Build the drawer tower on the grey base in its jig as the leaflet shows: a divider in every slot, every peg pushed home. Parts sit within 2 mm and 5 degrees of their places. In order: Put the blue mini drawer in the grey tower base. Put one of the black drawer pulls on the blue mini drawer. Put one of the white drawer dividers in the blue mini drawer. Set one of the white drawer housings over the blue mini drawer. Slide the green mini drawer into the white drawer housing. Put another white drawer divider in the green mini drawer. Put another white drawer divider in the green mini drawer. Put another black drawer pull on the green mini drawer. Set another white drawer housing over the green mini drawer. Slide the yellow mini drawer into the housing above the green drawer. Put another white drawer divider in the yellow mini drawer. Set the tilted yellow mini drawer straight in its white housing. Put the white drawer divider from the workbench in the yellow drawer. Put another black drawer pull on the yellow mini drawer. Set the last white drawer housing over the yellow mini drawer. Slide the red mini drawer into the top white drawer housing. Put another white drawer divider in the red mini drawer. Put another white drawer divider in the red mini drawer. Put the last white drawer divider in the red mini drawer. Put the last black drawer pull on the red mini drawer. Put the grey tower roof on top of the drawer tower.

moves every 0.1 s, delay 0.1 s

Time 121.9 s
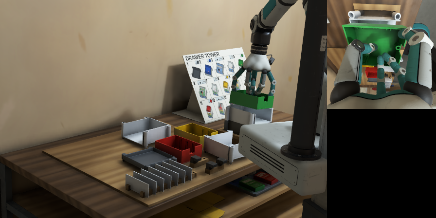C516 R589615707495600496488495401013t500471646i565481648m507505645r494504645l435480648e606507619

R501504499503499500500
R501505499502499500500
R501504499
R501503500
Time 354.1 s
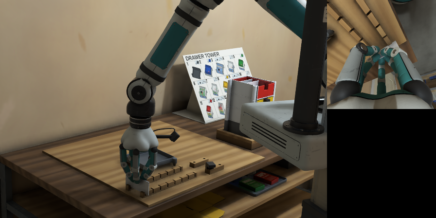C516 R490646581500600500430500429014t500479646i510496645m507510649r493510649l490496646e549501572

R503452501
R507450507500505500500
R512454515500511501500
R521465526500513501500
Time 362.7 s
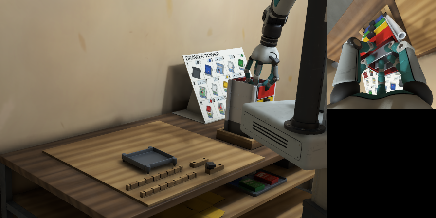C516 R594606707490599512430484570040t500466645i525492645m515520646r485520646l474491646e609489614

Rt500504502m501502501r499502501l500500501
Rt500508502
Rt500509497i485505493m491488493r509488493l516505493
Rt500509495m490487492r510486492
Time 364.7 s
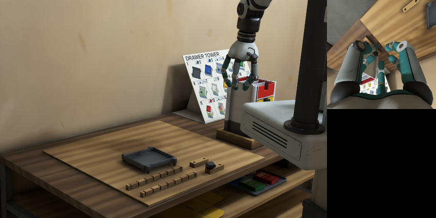C516 R568600667495600506429492570039t500473647i526491647m516523647r484522647l474492647e604476588

R483527461498500499500
R484527461
R484527461498500499500
R484527461
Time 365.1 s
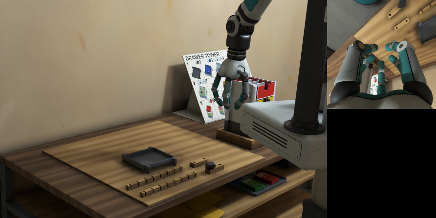C516 R560612649497600504429495570039t500473647i526491647m516523647r484522647l474492647e599476586

R483528461498500499500
R483528461
R484528462498500500500
R486528466498500500500
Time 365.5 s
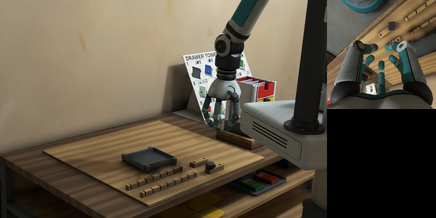C516 R552625632499600502429498571039t500473647i526491647m516523647r484522647l474492647e591478588

R490528476
R495527485499500500500
R498521493
R500513497
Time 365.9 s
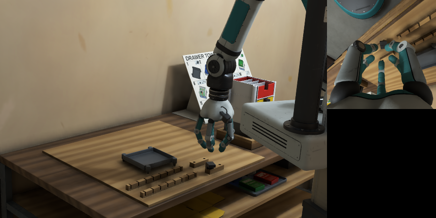C516 R547638621500600500429500571039t500473647i526491647m516523647r484522647l474492647e581483591

hold
hold
R501499500
hold
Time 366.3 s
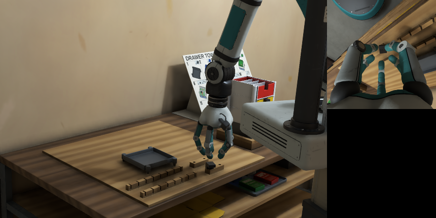C516 R547641620500600500429500571039t500473647i526491647m516523647r484522647l474492647e578485593

Rt500491500i497501500m504505500r496506500l503501500
hold
hold
hold
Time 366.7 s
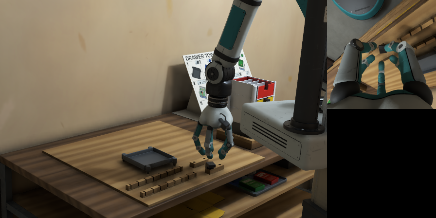C516 R546641620500600500429500571049t500466647i524492647m519526647r481526647l476492647e578485593

Rm501501500
hold
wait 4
R501501499500504500500
R500504499500510500500
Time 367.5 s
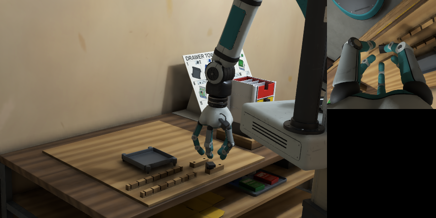C516 R546641620500600500430500571054t500464647i523492647m520528647r480528647l477493647e578485593

R500506499500514500500
R500507499500517500500
R499508499500518500500
R499507500500518500500
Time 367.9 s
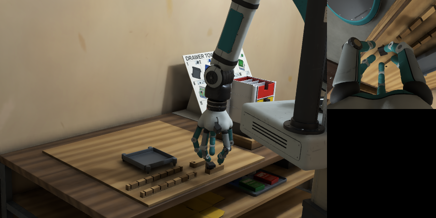C516 R546645620500600500448500585054t500464647i523492647m520528647r480528647l477493647e576487595

R500507499500518500500
R501508499500516501500
R501510499500509501500
R501510499
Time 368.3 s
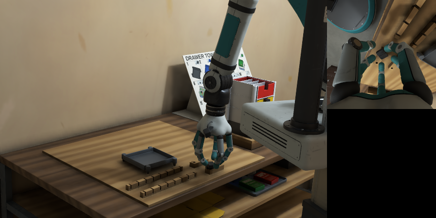C516 R545649620500600500471500596054t500464647i523492647m520528647r480528647l477493647e573490597

R501506499
hold
hold
hold
R501499500
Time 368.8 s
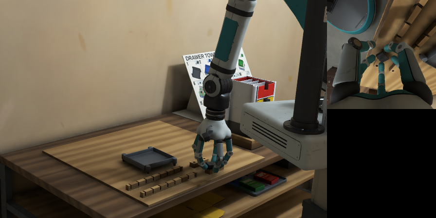C516 R545651619500600500471500596054t500464647i523492647m520528647r480528647l477493647e571492598

hold
R501499501
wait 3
Ri493503501l507502501
hold
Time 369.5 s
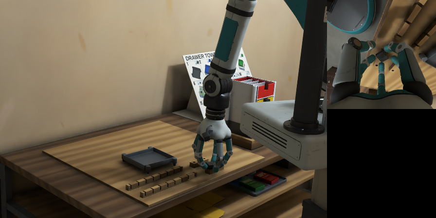C516 R545651620500600500471500596054t500464647i523492647m520528647r480528647l477493647e571492599

Ri493502500l507502500
Ri493502500l507502500
Ri493502500l507502500
hold
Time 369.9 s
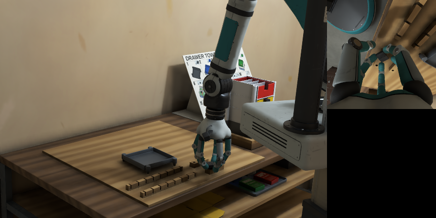C516 R545651620500600500471500596054t500464647i518494649m520528647r480528647l482494649e571492599

Ri493501500
Ri491501499l509502498
Ri490501498
Ri490501496
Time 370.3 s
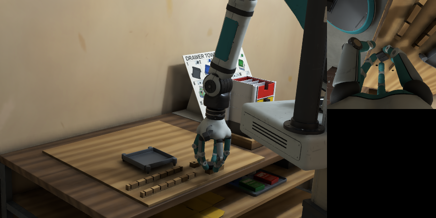C516 R545651620500600500471500596054t500464647i518495652m520528647r480528647l482495651e571492599

hold
hold
R501490500
R501477500
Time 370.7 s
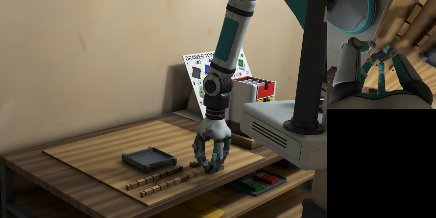C516 R545651620500600500471500596054t500464647i516495652m520528647r480528647l482495652e571492599

R502463499
R503453500500500499500
R505449506501497498500
R508451515501495497500
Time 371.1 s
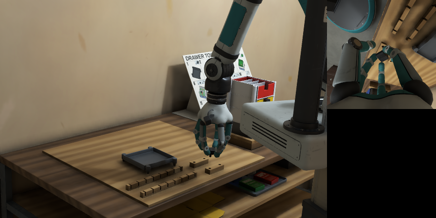C516 R546636620500600500471500596054t500464647i517495652m520528647r480528647l481496652e582483590

R513459527501494497500
R517466536501493497500
R520470540501493496500
R521472541501493496500
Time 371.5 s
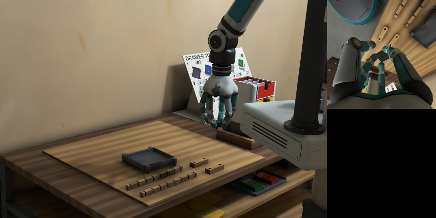C516 R551617631503600502463499593054t500464647i517495652m521528647r480528647l481496652e594476583

R521473542501493496500
R521473542502493496500
R521473542502493496500
R521473542502493497500
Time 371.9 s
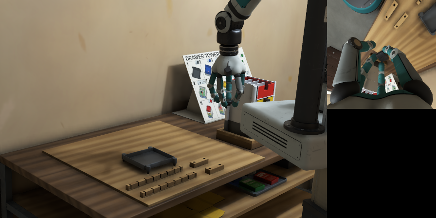C516 R560605650508600504453500588054t500464647i517495652m521528647r480528647l481496652e599475584

R523474542503493497500
R525476541503493497500
R528480540502493496500
R531483540502494496500
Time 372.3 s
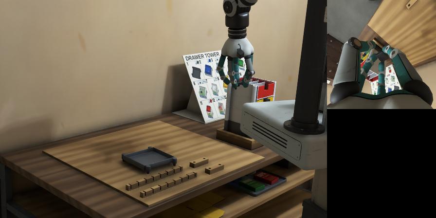C516 R569594669512599508443500582054t500464647i517495652m521528647r480528647l481496652e601476588

R535487538503494497500
R538491536503493497500
R541496534503493497500
R540501532503493498500
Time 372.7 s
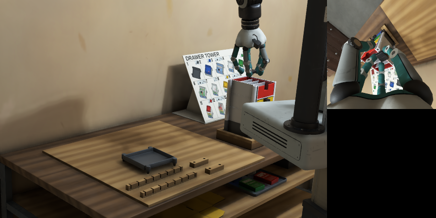C516 R584588686515598513435500576054t500464647i517495652m521528647r480528647l481496652e604478594

R534510526502495498500
R525516519502497498500
R514517510
R505514503
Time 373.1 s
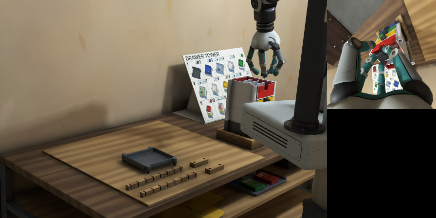C516 R599592699517597516429501571054t500464647i517495652m521528647r480528647l481496652e606481601

R501508499
hold
hold
R501499499
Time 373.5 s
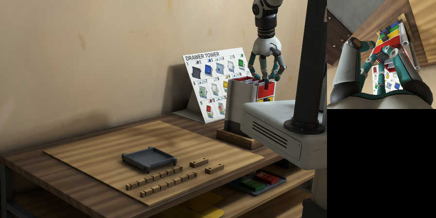C516 R600596700517597517429500571054t500464647i517495652m521528647r480528647l481496652e606482604

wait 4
R501499498
hold
hold
hold
R500501499500501499500
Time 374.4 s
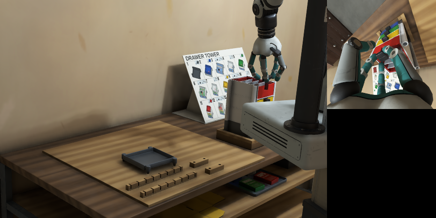C516 R600596700517597517429500571054t500464647i517495652m521528647r480528647l481496652e606482603

R500503499501502497500
R500504499502503496500
R500505499502503497500
R500505499
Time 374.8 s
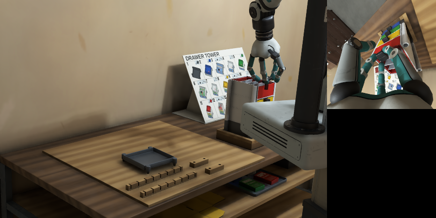C516 R600598699522596518432502573054t500464647i517495652m521528647r480528647l481496652e605482604

R500504499
R500502498
R500500497
R501500499496500504500
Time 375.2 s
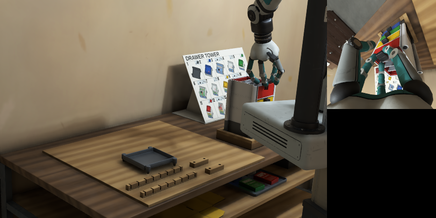C516 R599600699523596518432502574054t500464647i517495652m521528647r480528647l481496652e605483605

R503501502491500509500
R505503503489500512500
R505502503489500511500
R504500502493500507500
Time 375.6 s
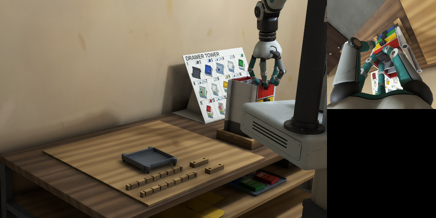C516 R600601700510599505432503573054t500464647i517495652m521528647r480528647l481496652e607485609

hold
hold
hold
hold
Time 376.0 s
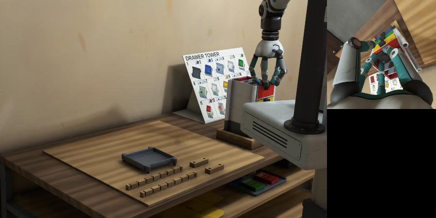C516 R600601700506600501432503573054t500464647i517495652m521528647r480528647l481496652e608487612

hold
R501500498500499501500
R501500497499498501500
R501501498499499501500
R501504499
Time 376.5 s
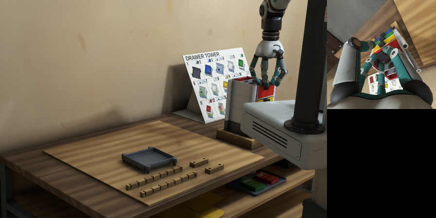C516 R601601700505600501431503572054t500464647i517495652m521528647r480528647l481496652e609487612

R500505500
R500504500
R500502499
R501502498
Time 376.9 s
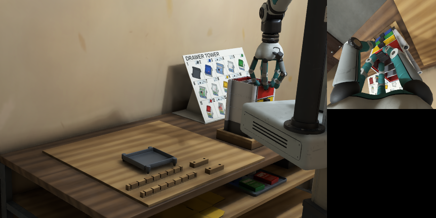C516 R600603700505600501431503572054t500464647i517495652m521528647r480528647l481496652e608488613

R501502498
R501502499
hold
hold
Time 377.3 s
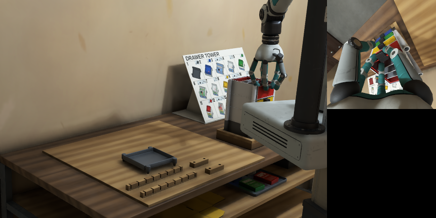C516 R600604700505600501431503572054t500464647i517495652m521528647r480528647l481496652e608488613

hold
Ri507498501m499498500r501498500l492497501
Ri513496503l485495504
Ri517494504m499499500l483494504
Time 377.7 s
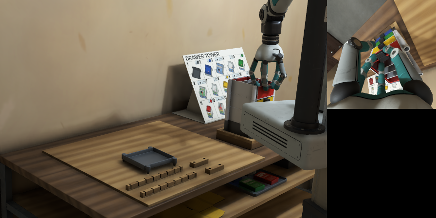C516 R600604700505600501431503572053t500464647i519494652m520527647r480528647l478495653e608488613

Ri517494504l484494503
Ri510496501l493496500
Ri507498500l493496500
Ri507498499l493497499
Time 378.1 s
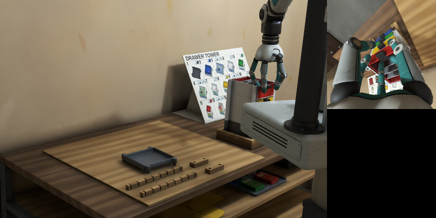C516 R600604700505600501431503572052t500464647i537488656m519527647r481526647l462488656e608488613

Rt500500499i507498499l493497499
Rt500502499i507498499l493498499
Rt500500499i508497499l493498498
Rt500499500i509497499l492497498
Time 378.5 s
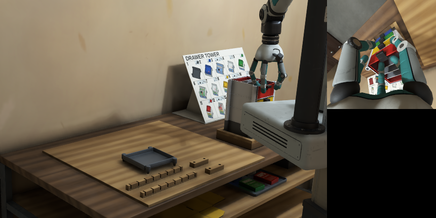C516 R600604700505600501431503572051t500465646i545486655m519527647r481526647l454485655e608488613

Ri510497499l491497499
R500497499i511496498l487496498
R500490499i511496498l487496498
R499481499500499500500i512496498l488496498
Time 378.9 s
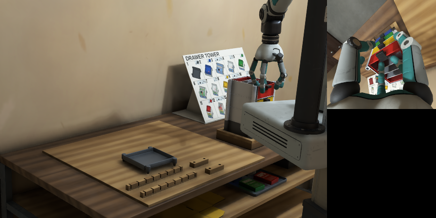C516 R600603700505600500431503572052t500464646i557482653m519527647r481526647l442481653e608488613

R491471496501494501500i513496497l488496497
R480468493501488501500i512496497l488496497
R466480488501485501500i511496496l489496496
R456494486501485502500i510497496l491497496
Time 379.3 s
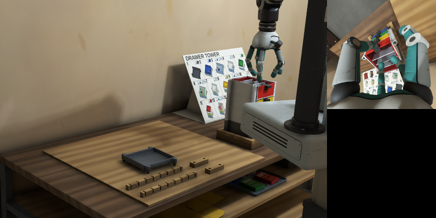C516 R594592698504600502422501563052t500464646i571477650m519527647r481526647l427476650e608484607

R452500485500484502500
R452501485500484503500l497499499
R453503483501484503500
R455505481501484503500
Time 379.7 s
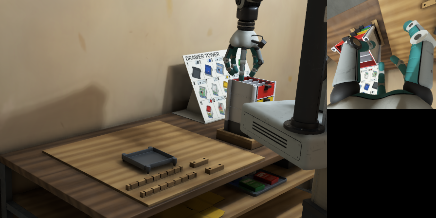C516 R572592691500600504409498542052t500464646i579474647m519527647r481526647l420474647e602483603

R457508479500484503500
R458512477500484503500
R460516475500485503500
R463518472499485503500
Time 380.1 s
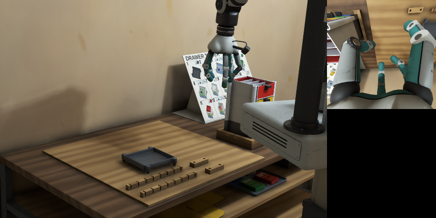C516 R552597681495600504402495518052t500464646i580474647m519527647r481526647l420474647e596483601

R466520471499484503500
R467521471500484503500
R466521471500484502500
R466521471499484502500
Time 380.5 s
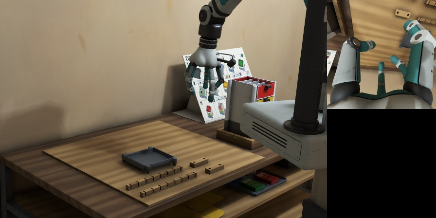C516 R536607668492600501401492494052t500464646i580474647m519527647r481526647l420474647e589484600

R467521471499484503500
R467521471499484503500
R467521471499485503500
R466522471499485503500
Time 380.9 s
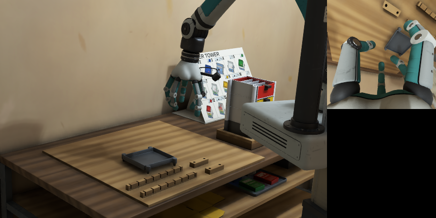C516 R520617655489599498405489470052t500464646i580474647m519527647r481526647l420474647e581487600

R466521471498484502500
R466521471498484502500
R467521471499484503500
R468522473499485502500
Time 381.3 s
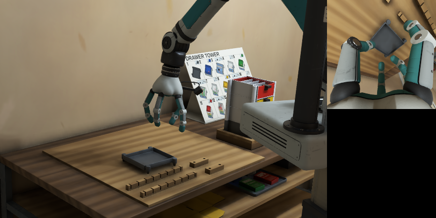C516 R504627642488599492416485448052t500464646i580474647m519527647r481526647l420474647e570493600

R475523479498488502500
R484524486499491502500
R493520493
R499514496
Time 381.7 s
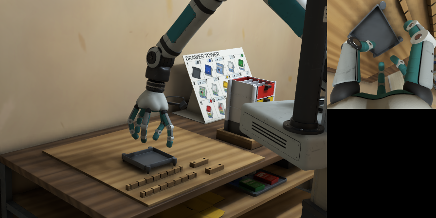C516 R494638634487599489426483435052t500464646i580474647m519527647r481526647l420474647e560501600

R501506499
hold
hold
hold
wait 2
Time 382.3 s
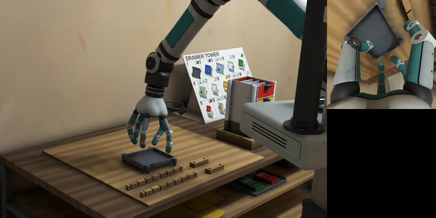C516 R494641634487599489426483435052t500464646i580474647m519527647r481526647l420474647e559504601

hold
R501498500
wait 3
Rt500510503
Rt500511503
